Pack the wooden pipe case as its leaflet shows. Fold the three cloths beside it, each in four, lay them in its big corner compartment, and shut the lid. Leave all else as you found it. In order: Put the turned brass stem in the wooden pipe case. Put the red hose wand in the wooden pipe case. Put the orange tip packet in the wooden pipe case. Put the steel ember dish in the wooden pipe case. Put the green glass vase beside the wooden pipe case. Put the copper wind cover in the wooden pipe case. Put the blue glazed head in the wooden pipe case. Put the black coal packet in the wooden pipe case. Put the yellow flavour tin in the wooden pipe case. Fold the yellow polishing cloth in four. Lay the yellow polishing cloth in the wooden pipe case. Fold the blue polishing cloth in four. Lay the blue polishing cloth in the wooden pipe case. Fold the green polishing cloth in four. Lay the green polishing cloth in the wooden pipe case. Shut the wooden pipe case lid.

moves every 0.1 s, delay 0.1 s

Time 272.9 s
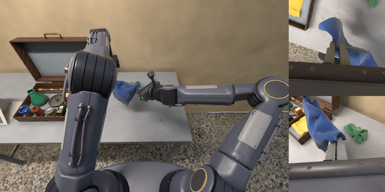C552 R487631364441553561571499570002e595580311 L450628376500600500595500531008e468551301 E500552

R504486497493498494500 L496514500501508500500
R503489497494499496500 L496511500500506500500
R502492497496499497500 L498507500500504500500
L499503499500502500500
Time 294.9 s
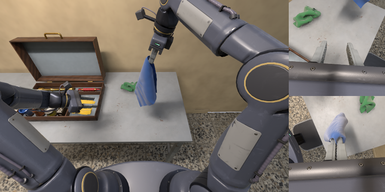C552 R503584359475597507525500597002e552537285 L431642348569561539549500413044e412544282 E500552

R502501501500511500500 L508500500
R502501502500513500500 L509500500
R502501502500514500500 L510500500500501501500
R502502503500515500500 L510501500
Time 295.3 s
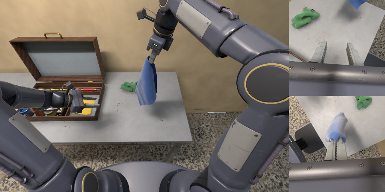C552 R503585360477597510539500592002e552536284 L434643348569561538548500412044e413544282 E500552

R502502503500515500500 L510501499500501500500
R502502502500516500500e494498496 L510501499500501500500
R502502502500515500500 L510501500
R502502502500515500500 L510500500500501500500e506500504
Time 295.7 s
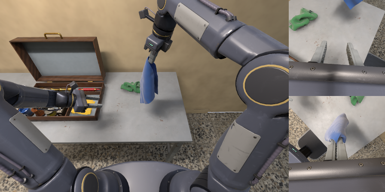C552 R504586362480597515558500581002e550536282 L438643348570562537546500411044e414544283 E500552

R502502503500515500500 L510500500500501500500
R502502502500515500500 L511500500
R501501502501515500500 L510500500500501501500
R502501502501515500500 L510501499
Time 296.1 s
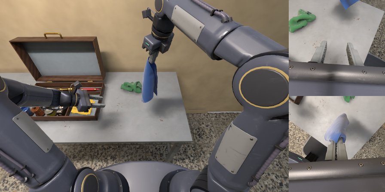C552 R504587363483597518574500567002e548535281 L442644349570562536546500411044e415544284 E500552

R502502502500515500500 L510501499500501500500
R502502502500515500500 L510501500
R502502502500515500500 L510500500500501500500
R502502501500515500500 L510500500
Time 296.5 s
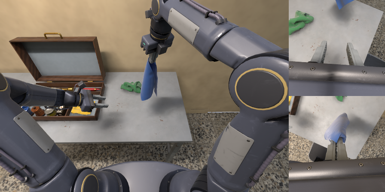C552 R505588365488597522587500549002e546535281 L445644349570562535544500410044e416544284 E500552

R503502502500515500500 L510500500500501501500
R502502502500515500500 L510501500
R502501502501515500500 L510501500500501500500
R502501501501515500500 L509500500
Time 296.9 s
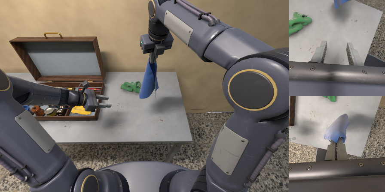C552 R505589366493597524596500527002e543535281 L450645350570563534543500410044e417544285 E500552

R502502501500515500500 L510500500500501500497
R502502502500515500500 L510500500500501501497
R503502502500515500500 L511501500
R503501502500515500500 L510501499500501500500
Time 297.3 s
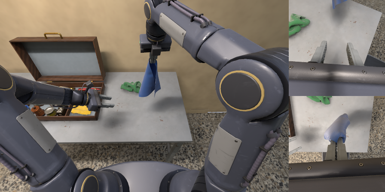C552 R506590367499597525600500506002e540536281 L454645350570563533542500409044e418544286 E500552

R502502501500515500500 L510501499
R502502501500515500500 L510500500500501500500
R503502501500515500500 L510500500
R503502501500516500500 L510500500
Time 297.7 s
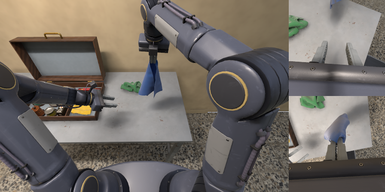C552 R506591368504597525599500487002e537536282 L457646350571563532541500409041e419544287 E500552

R502502501501516500500 L510501500500501501500
R502501501501515500500 L510501500
R502501501500514500500 L510500500500501500500
R502502501500515500500 L510501500500501500500
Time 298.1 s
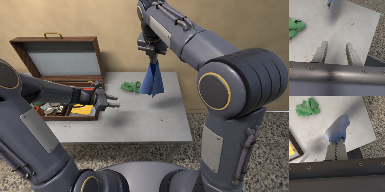C552 R507592369509597524594500465002e533537283 L461646351571564531540500408041e420544288 E500552

R502502501500515500500 L510501500
R503502501500515500500 L510501500500501500500
R503501501500515500500e487505505 L510500499
R503502501500515500500 L510500500500501500500
